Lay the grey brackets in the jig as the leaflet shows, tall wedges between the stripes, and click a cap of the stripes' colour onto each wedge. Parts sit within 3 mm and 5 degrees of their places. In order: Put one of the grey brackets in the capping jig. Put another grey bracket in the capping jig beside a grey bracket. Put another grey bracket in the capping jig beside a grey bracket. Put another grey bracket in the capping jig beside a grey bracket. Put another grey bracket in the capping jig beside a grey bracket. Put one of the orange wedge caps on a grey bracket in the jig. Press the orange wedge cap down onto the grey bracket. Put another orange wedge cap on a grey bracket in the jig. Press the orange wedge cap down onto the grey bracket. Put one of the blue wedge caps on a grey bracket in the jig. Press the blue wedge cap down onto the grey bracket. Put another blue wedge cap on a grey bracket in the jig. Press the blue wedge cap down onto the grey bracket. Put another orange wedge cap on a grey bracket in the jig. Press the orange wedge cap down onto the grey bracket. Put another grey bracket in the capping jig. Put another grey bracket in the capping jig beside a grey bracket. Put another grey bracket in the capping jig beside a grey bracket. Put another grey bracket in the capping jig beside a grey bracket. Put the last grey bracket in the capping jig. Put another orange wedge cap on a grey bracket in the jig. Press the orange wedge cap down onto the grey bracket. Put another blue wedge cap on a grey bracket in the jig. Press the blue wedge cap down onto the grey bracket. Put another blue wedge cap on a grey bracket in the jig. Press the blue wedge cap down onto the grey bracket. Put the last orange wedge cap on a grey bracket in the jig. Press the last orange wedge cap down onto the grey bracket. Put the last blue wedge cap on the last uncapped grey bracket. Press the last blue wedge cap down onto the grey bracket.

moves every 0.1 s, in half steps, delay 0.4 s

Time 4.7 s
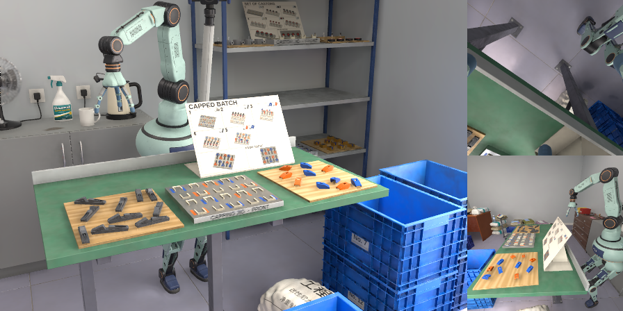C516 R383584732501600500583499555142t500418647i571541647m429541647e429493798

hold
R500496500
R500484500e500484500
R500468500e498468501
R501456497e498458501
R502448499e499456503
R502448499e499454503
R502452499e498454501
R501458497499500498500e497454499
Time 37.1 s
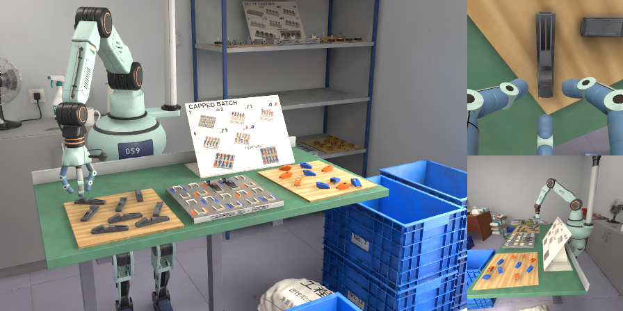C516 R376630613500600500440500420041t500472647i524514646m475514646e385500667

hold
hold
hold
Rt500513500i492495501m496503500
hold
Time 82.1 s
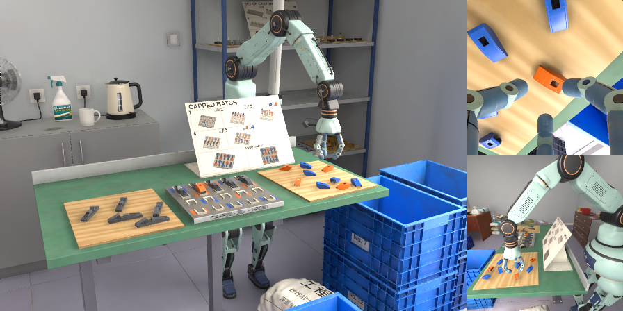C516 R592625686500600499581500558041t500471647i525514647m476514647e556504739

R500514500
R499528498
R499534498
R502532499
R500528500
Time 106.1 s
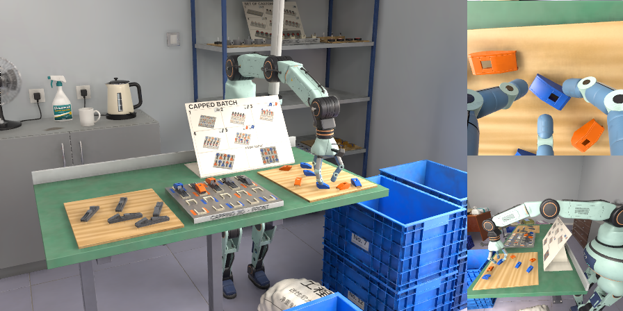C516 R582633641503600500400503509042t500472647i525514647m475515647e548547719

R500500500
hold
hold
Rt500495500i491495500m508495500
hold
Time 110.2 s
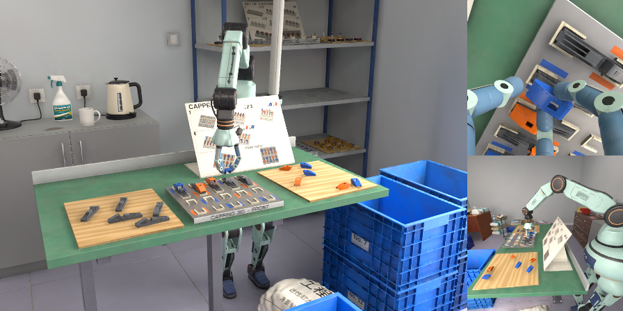C516 R495625652499600504543504410032t500466647i517509646m484509647e505515721

R500502500
R500510500497500499500
R498518501496502500500
R498520501
R500516500
R500512500
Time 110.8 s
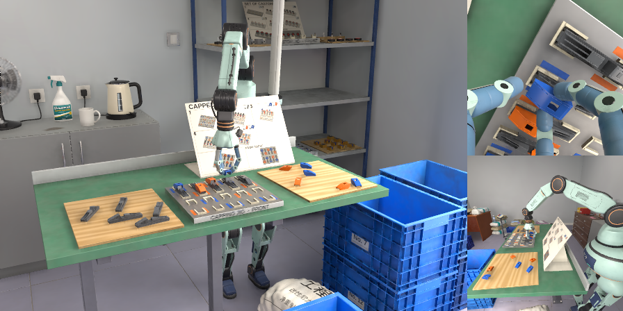C516 R495626652498600503543504410032t500466647i517509646m484509647e505515721

R500510500
hold
hold
hold
Rt500505500i509505500m491505500
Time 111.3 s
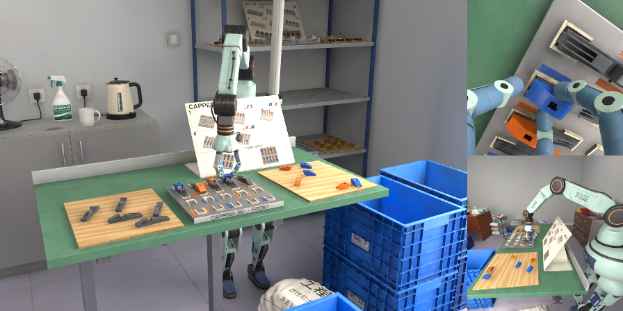C516 R495631652498600502542502409032t500466647i517509646m484509647e505516720

Ri507504498m492504498
Ri507504498m493504498
Rt500502500i506504500m493504500
Ri503502501m497502501
Ri500501502m499501502
Rm501500501
hold
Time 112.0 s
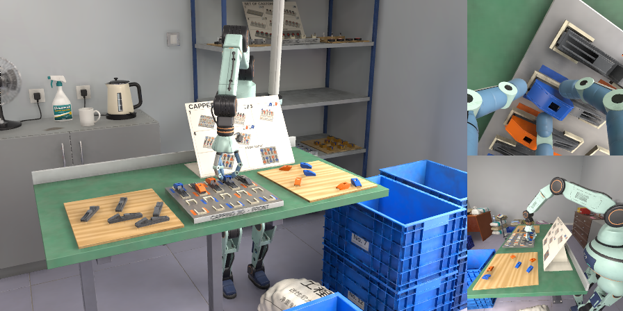C516 R495631652498600502542502409038t500471647i523512645m477512645e505517720

Rm501500500
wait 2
R500490500
R501480497
R507478481499500498500
R517486466498502497500
R517494466
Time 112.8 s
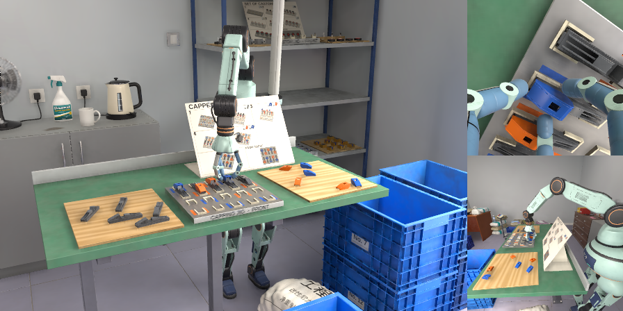C516 R495631652498600502542502409041t500472647i525514646m475514647e505517720

R511502476
R504508488497500499500
R502514496
R500520500500500500500
R500528500
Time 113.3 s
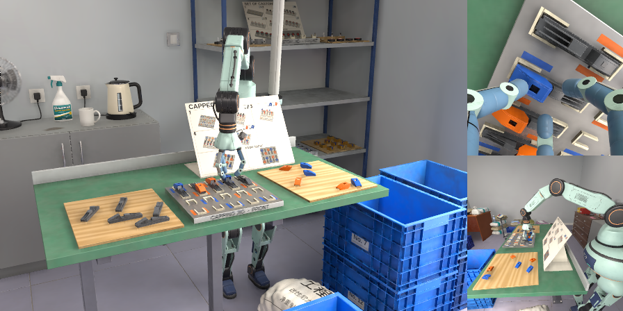C516 R497627646500600501541501409041t500472647i525514646m475514647e506519719

R502528499t500499501
Rt500498503
Rt500497504
Rt500496505
R501522497t500495505
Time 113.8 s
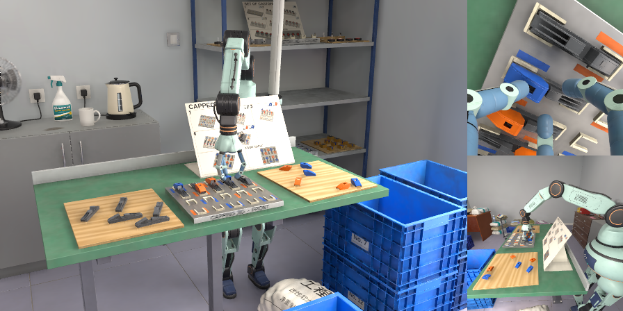C516 R498629645499600501541501409040t500473645i525514646m475514647e506522718

R501506497499500498500t500494505
R502486499t500493503
R513470501497498499500t500492500
R530460503497494499500t500500497
R555474506499492498500t500504497
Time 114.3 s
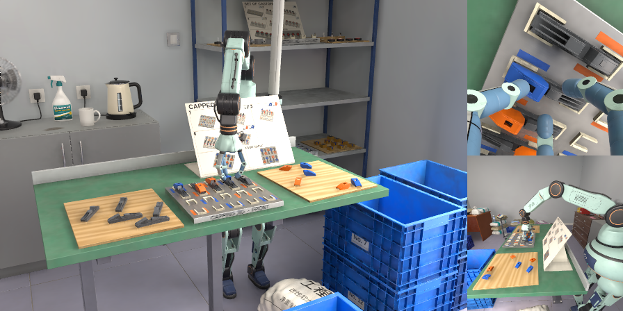C516 R498628645499600502541502409040t500473648i525514646m475514647e506522718

R577490506500490500500
R599498507500486500500t500503499
R611498508499484498500
R617500510499484498500
R617502510499482498500
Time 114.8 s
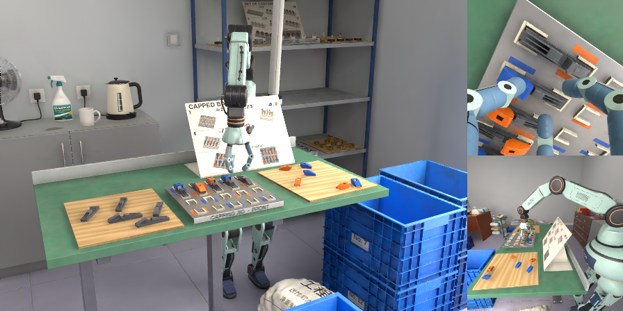C516 R506622646499600501545502411043t500469648i525514646m475514647e510516720

R617508510499482498500
R615516511499484498500
R601524510500486500500
R582528507500488500500
R554530504499492498500
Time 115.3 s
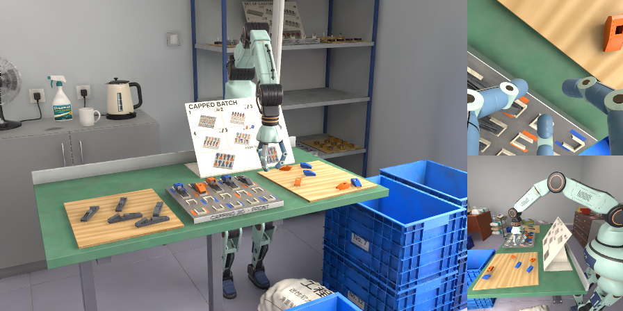C516 R537622648499600500558501419042t500471647i525514646m475514647e525514722

R532528502499496498500
R513516501
hold
R500500500
hold
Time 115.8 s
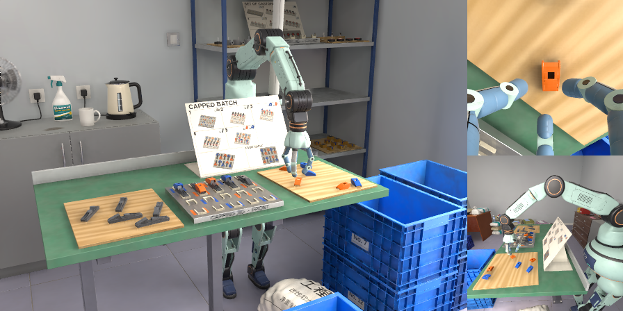C516 R559628650499600500567500425042t500471647i525514646m475514647e538521722

R500504500
R500516500
R500528500
R499528498
R500524500
R500514500
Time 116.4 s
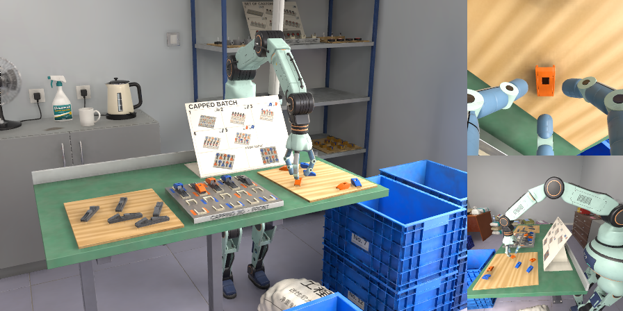C516 R560630650500600500567500426042t500471647i525514646m475514647e539522722

R500508500
hold
hold
hold
Rt500510500i492495500m496503500
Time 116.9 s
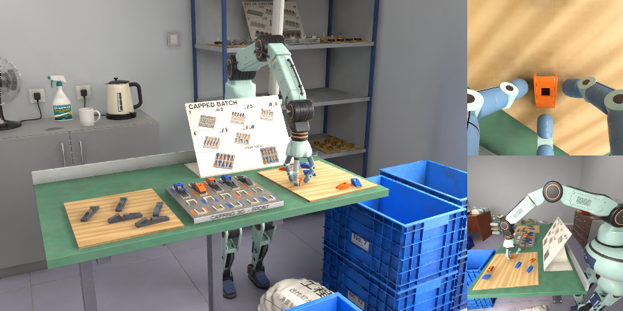C516 R560636650500600500567500426042t500471647i525514646m475514647e539526720

hold
Ri493496500
Rm498501500
Rt500502499i496498500
Rt500503498i495497499
Ri494496498
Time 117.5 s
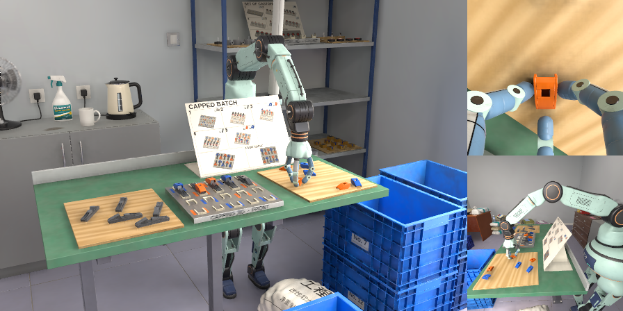C516 R560637650500600500567500426034t500479647i519511647m472516647e539527720

Rt500504498i494495497
Ri494494497
Rt500505498i495493496
hold
hold
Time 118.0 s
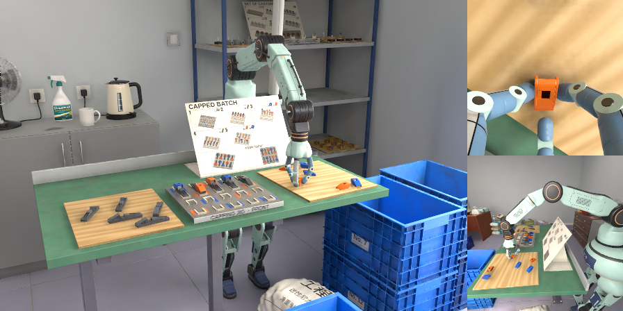C516 R560637650500600500567500426033t500480646i516511647m471517647e539527720

R500482500
R497466499
R487460499500494500500
R474462495500486500500
R451460490500474500500
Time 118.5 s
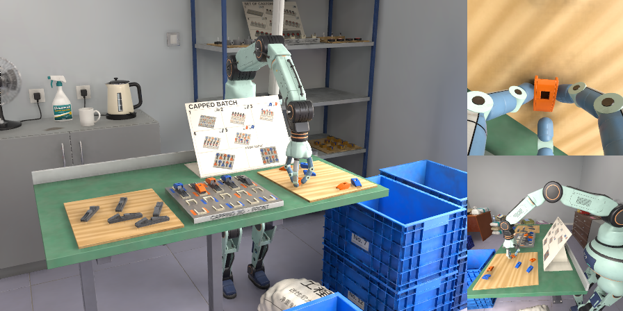C516 R560636650500600500567500426032t500480646i515510646m471517647e539527720

R430460487501464502500
R411468485501454502500
R400478483501448502500
R397490482500446500500
R397496482500446500500
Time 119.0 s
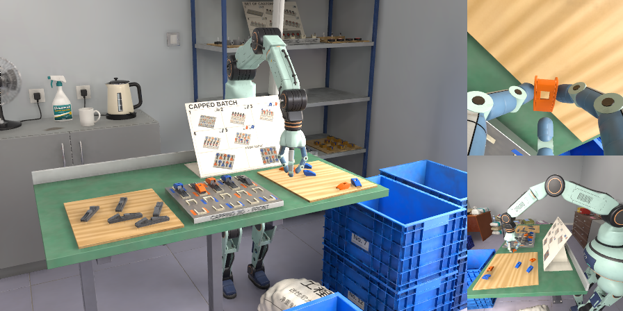C516 R552625649500600499577500436032t500480646i515510646m471517647e535519722

R409500483501454502500
R428504486501462502500
R450516491501474502500
R470524497500486500500
R487520499500494500500
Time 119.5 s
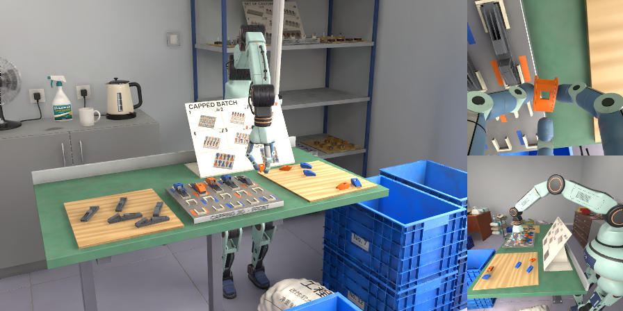C516 R525621644500600500598499479032t500480646i515510646m471517647e521517720

R497512499498498501500
R500506500
hold
hold
R500512500503498501500
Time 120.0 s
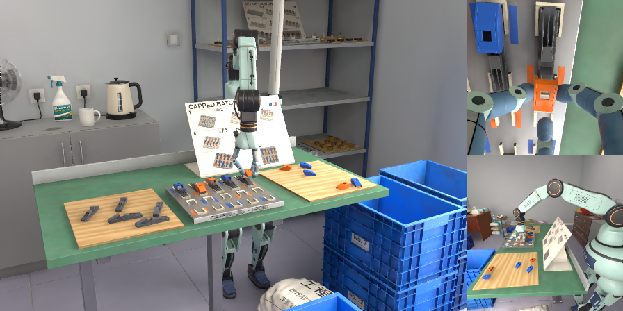C516 R515625642500600501600500496032t500480646i515510646m471517647e515521718

R501522502504496502500
R503522501503496501500
R500518500
R500512500
R500510500
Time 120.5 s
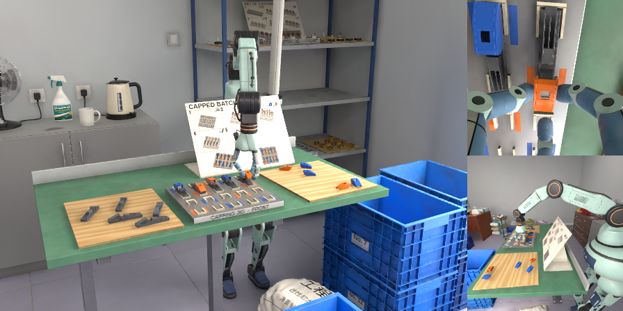C516 R515628643500600501600500497032t500480646i515510646m471517647e515522718

hold
hold
hold
hold
hold
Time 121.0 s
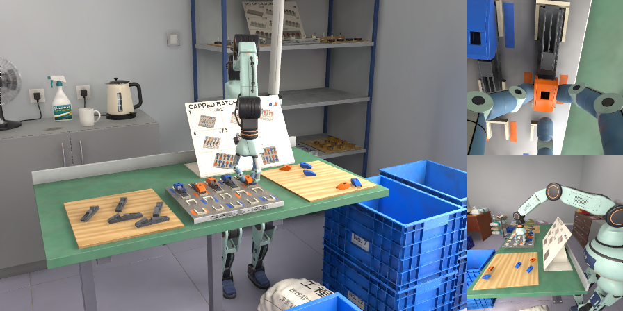C516 R516631643499600502600501498032t500480646i515510646m471517647e516525717

Rt500488500i509505499m505497500
Rt500487499i507504498
Rt500488498i507505498
Rt500495500i507504501
Rt500502501i504501502
Ri502500502
Rt500504501
Ri499499501
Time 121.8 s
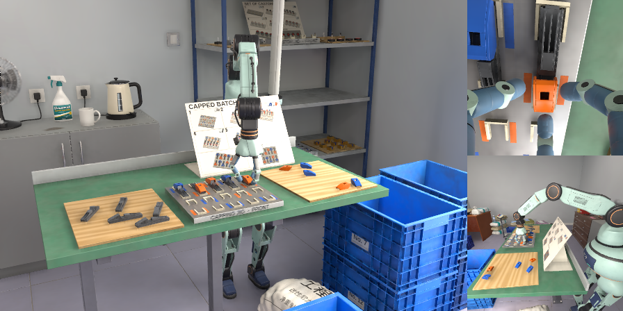C516 R516632643499600502600501498042t500468645i522514644m475514647e516525717

hold
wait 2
R499486498
R498474501
R492474517500506500500
R485486536497512499500
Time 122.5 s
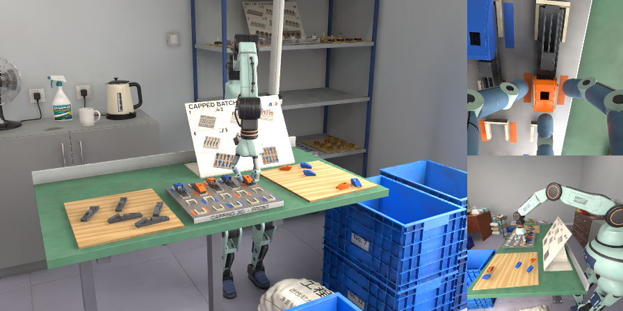C516 R516632643499600502600501498041t500472647i525515647m476514647e516525717

R485494536497512499500
R488500526499508498500
R493508511500504500500
R498514501
R500522500
